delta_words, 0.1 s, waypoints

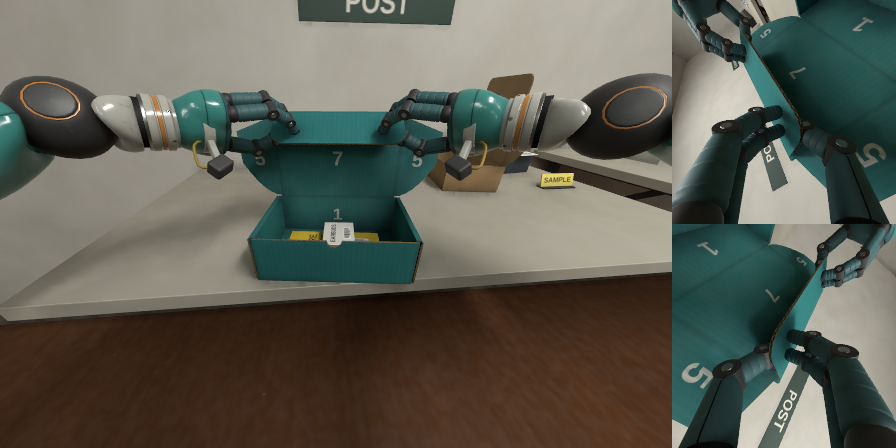R 89 48 382, -76 12 64, -47 -78 -41, 0, tips 0 -8 145, 12 11 146, -12 7 145. L -81 48 385, 77 11 63, -45 79 42, 0, tips 0 10 146, 12 -9 146, -12 -5 145. Base. Head 0 30. Camera 1060, 0 50 87, 100 0 0

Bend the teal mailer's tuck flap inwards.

R right 1 down 8 away 3 tipaway 1 tipright 2t500527483i500477489m500482491 L left 1 down 6 away 3 tipaway 1 tipleft 3 close 1t500470482i500524488m500518491 B500500500 E496499
